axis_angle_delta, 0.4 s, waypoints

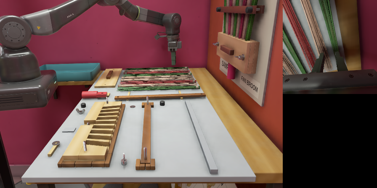R 773 284 62, 5 1 -100, 35 94 2, 28. Base. Camera 406 -969 349, 13 93 -34, 99 -15 -4

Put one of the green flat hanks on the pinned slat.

position: 0.9 2.2 -0.8; rotation: 0.01 0.00 1.00 9.2
base: 0.0 0.0 0.0
